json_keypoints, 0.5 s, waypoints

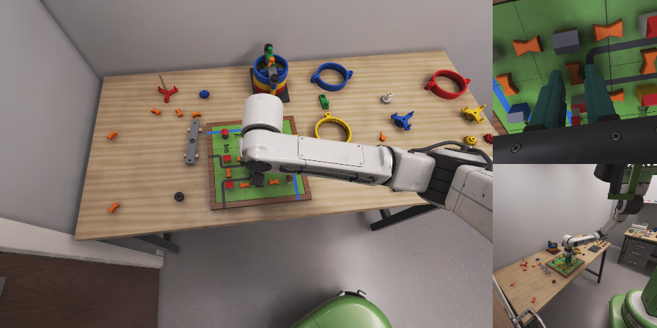R 714 3 43, 0 0 -100, 41 91 0, 24. Base. Head -30 65. Camera 495 165 646, 37 -21 -91, -50 -87 0
{"arm": {"points": [713.8, 2.6, 162.9, 705.3, -17.6, 42.9, 723.2, 22.6, 43.0]}, "base": [0.0, 0.0, 0.000], "head": [-0.524, 1.135]}

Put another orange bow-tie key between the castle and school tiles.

{"arm": {"points": [772.2, -33.8, 226.5, 763.6, -54.1, 106.5, 781.5, -13.9, 106.5]}, "base": [-0.1, 0.2, 0.000], "head": [-0.525, 1.133]}
